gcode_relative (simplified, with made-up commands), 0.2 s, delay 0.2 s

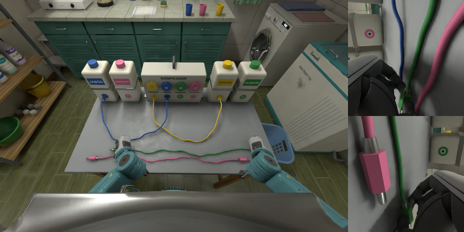R 321 -396 2, 4 -71 -71, 100 5 0, 3, tips 18 34 105, 19 59 107, 6 45 62. L 320 260 2, 0 70 -71, -100 -1 -1, 2, tips 17 -33 106, 19 -57 108, 7 -44 63. Base. Head 0 56. Camera 114 0 578, 56 0 -83, 0 -100 0

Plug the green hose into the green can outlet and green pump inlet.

T1 G91 G1 X4.8 Y-0.9 Z9.5 A0.0 B0.0 C0.0 S0.0
T1 M100 (thumb) 0.0 1.0 -1.0
T1 M100 (index) 0.1 -0.9 -1.0
T2 G91 G1 X4.9 Y-2.5 Z10.6 A0.0 B0.0 C0.0 S0.0
T2 M100 (thumb) 0.2 -3.1 -2.8
T2 M100 (index) 0.9 2.8 -2.4
T2 M100 (middle) 0.0 -1.0 0.1
